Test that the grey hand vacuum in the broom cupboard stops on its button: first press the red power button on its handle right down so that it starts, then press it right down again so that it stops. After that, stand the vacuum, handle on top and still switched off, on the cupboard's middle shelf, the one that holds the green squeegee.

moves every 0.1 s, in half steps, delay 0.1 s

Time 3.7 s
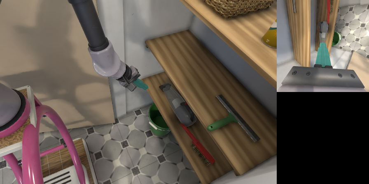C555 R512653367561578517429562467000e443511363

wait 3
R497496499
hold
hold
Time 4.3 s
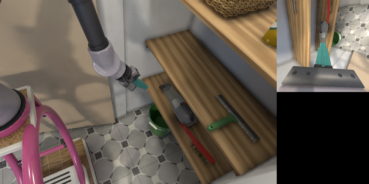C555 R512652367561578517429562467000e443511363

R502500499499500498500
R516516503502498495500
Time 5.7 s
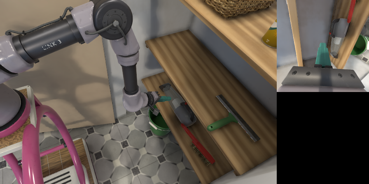C555 R548691377580548536457588478000e480570366

R567572523517500469500
R562566521517500469500
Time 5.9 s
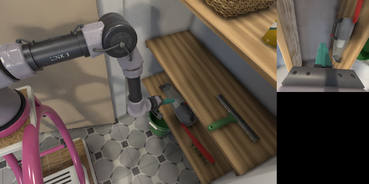C555 R558702381585535540469594484000e483585363

R555560519516502471500
R541546513511502477500
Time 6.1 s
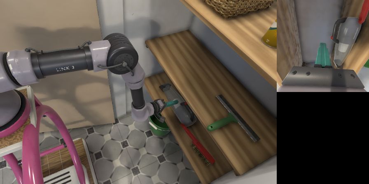C555 R565710383588522541480597490000e484601360

R526528508507502485500
R512510504504502492500
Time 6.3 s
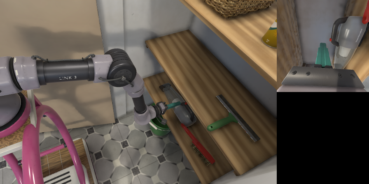C555 R569715385590514541487599494000e483615358

hold
hold
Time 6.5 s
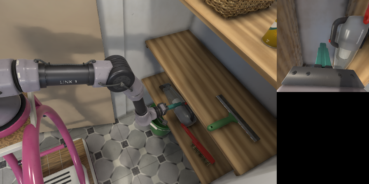C555 R571717386591509541492600496000e482619357

hold
R520502510
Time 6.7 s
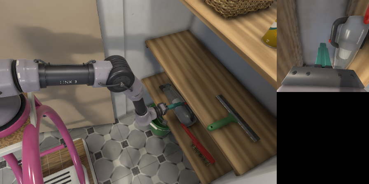C555 R571717386591509541492600496000e482619357

R543506521
R552508527
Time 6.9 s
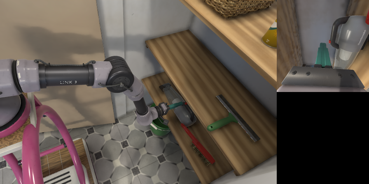C555 R575718387591509541492600496000e481621358

R553508526499500503500
R543508519
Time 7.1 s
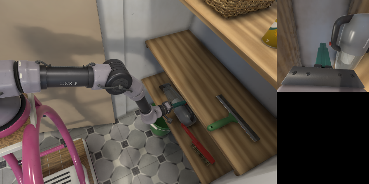C555 R580719390591509541492600496000e479625359

R527508512
R513512506
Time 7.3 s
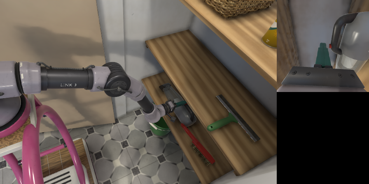C555 R585720392591510541491599496000e478630359

R505516502
R502516499
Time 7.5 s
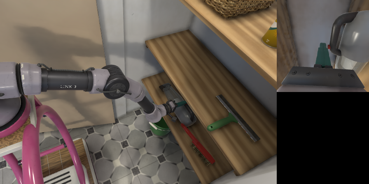C555 R586722393591510541491599496000e476633358

R499514498
R497508499
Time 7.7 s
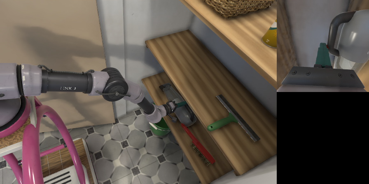C555 R586724393591510541491600496000e475636358

hold
hold
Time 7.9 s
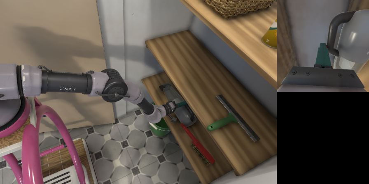C555 R586724393591509541492600496000e475637357

R497496499
R497486499
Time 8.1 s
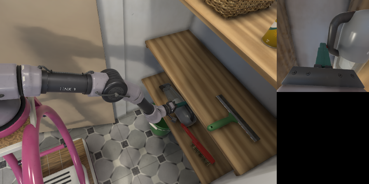C555 R586724393591509541492600496000e475638357

R497480499
R499484498
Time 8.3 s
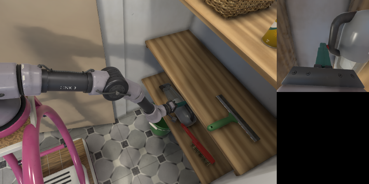C555 R586723393591510541491599496000e476635358

R500492500
R497502499
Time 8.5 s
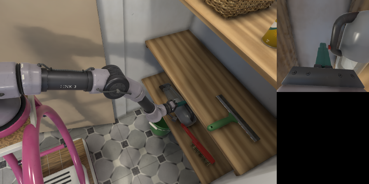C555 R586721393591510541491599496000e476633358

R499508498
R499512498
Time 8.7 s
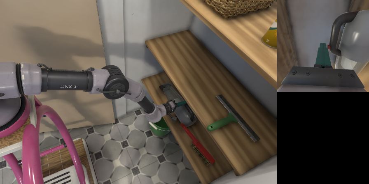C555 R586722393591510541491599496000e476634358

R499510498
R497506499
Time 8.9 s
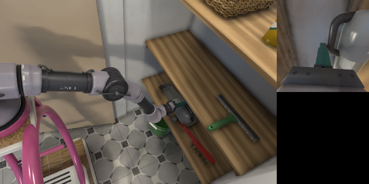C555 R586724393591510541491599496000e475636358

R497506499
hold
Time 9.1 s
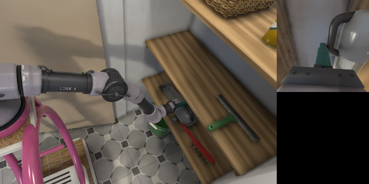C555 R586724393591510541491600496000e475637357

hold
R497492499
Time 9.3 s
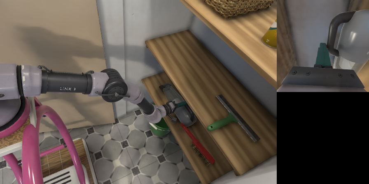C555 R586724393591509541492600496000e475637357

R497480497
R488478489
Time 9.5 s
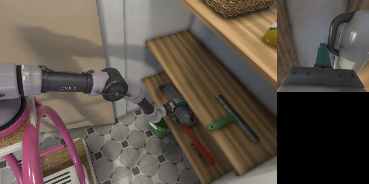C555 R586723393591510541491600496000e475636358

R477484483
R469494472e516472490
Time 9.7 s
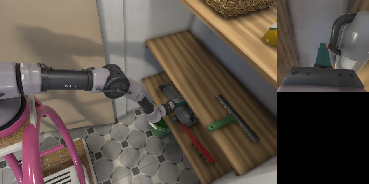C555 R585721392591510541491599495000e477632359

R467502467
R476510468
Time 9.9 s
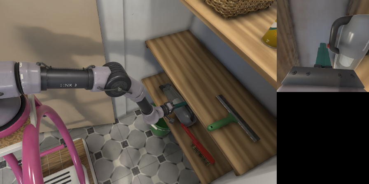C555 R581721388591510541491599495000e478629358

R488516477500498500537
R499522484
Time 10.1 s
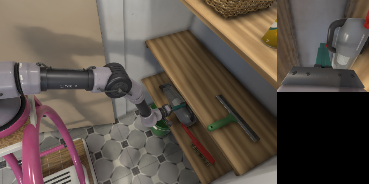C555 R579722386591510541491599496000e479628356

R505522490
R502518495
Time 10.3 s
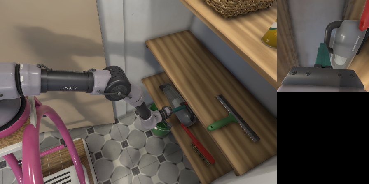C555 R579726384590511542491599495000e479631355

R501510497
hold
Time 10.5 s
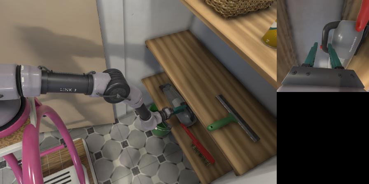C555 R580728384590511542491599495037e478634354

hold
hold
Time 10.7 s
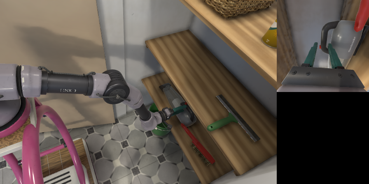C555 R580728384590511541491599495037e477635354

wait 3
R510498505
R523500511
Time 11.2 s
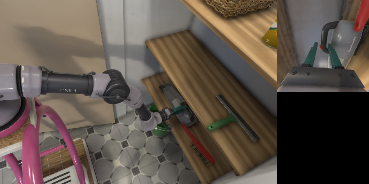C555 R580728384590511541490599495037e477635354

R528502514
R530502513
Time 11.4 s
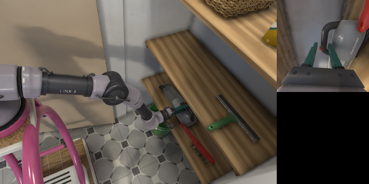C555 R583729386590510541491599495037e476638354

R527500512
R520498510502500499500
